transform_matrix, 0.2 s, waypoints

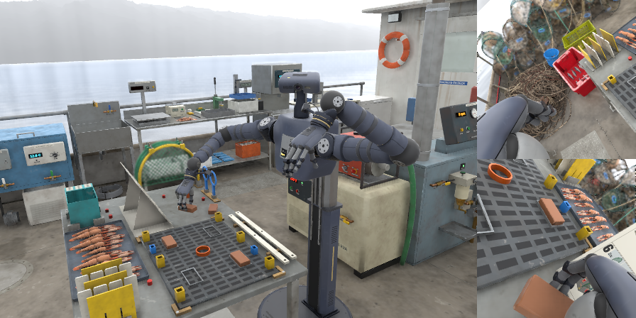R 514 -336 77, 0 0 -100, 84 55 0, 39, tips 15 20 124, 24 74 125, 6 75 125, -10 41 58, -21 41 52. L 418 445 479, 0 0 -100, -100 0 0, 96, tips 15 12 123, 21 -106 124, 4 -106 125, -13 -107 122, -28 -104 102. Base. Camera 1085 1243 829, -47 -83 -29, -87 50 -3
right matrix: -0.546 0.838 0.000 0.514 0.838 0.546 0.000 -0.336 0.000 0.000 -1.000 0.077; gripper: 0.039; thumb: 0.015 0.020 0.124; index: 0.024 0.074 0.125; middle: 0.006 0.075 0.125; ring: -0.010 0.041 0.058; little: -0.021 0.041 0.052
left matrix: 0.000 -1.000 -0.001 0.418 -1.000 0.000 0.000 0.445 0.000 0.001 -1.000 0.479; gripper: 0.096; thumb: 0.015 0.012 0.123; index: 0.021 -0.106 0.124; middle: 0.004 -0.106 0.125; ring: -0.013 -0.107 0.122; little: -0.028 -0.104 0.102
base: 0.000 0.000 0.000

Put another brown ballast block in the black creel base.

right matrix: -0.394 0.919 0.000 0.523 0.919 0.394 0.001 -0.341 0.001 0.000 -1.000 0.097; gripper: 0.025; thumb: 0.017 0.048 0.116; index: 0.023 0.060 0.122; middle: 0.005 0.061 0.121; little: -0.021 0.040 0.053
left matrix: 0.000 -1.000 0.000 0.419 -1.000 0.000 0.000 0.445 0.000 0.000 -1.000 0.478
